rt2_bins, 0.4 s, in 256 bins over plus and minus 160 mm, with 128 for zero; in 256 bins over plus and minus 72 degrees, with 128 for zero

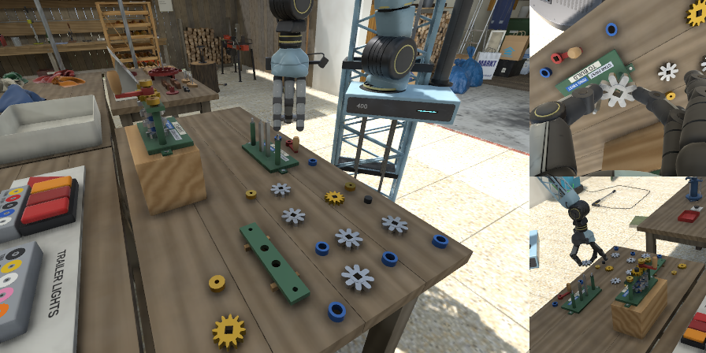R 428 -253 181, 0 0 -100, 96 28 0, 43, tips 0 -34 176, 30 100 175, 0 32 177, -30 99 175. Base. Camera 1179 -36 436, -79 -31 -52, -36 93 -2

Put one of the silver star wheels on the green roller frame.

0 121 103 138 128 128 100 209 128 128 128 128 128 128 128 128 128 128 128 128 128 128 128
